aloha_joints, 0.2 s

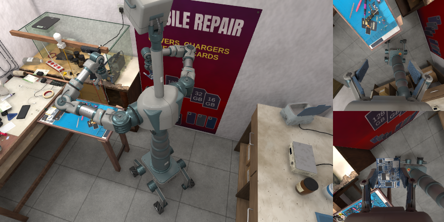R joints 95 50 -81 124 -88 111 -22, 395 -237 1036, 3 -24 -97, -100 -9 0, 59. L joints 94 38 -67 110 -80 112 -105, 427 145 1109, 0 1 -100, 0 -100 -1, 96. Torso joints 356. Base. Camera -598 418 2044, 49 -39 -78, -61 -79 1
[1.643, 0.661, -1.165, 1.925, -1.397, 1.959, -1.840, 1.00, 1.664, 0.868, -1.412, 2.158, -1.530, 1.942, -0.385, 0.61, 0.356, 0.000, 0.000, 0.000]

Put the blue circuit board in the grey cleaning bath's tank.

[1.640, 0.670, -1.163, 1.927, -1.398, 1.956, -1.848, 1.00, 1.666, 0.856, -1.413, 2.152, -1.528, 1.947, -0.378, 0.57, 0.356, -0.027, -0.025, -0.093]
